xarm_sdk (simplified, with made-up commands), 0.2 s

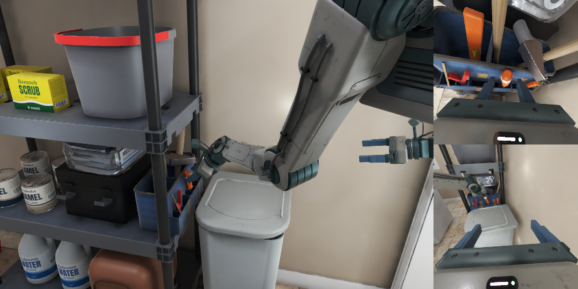R 376 -302 838, 82 50 -27, 53 -85 4, 110. L 741 158 705, 66 29 -69, 63 -72 30, 48. Camera -180 614 1297, 78 -47 -42, -52 -85 0
right.set_servo_cartesian([376.1, -301.5, 837.9, 171.6, -74.1, 40.2])
right.set_gripper_position(850)
left.set_servo_cartesian([741.1, 157.9, 705.1, 156.9, -41.2, 56.9])
left.set_gripper_position(367)

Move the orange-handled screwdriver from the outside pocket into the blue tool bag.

right.set_servo_cartesian([375.8, -301.2, 838.0, 171.2, -74.1, 40.5])
left.set_servo_cartesian([755.3, 162.8, 691.5, 157.0, -41.2, 60.3])
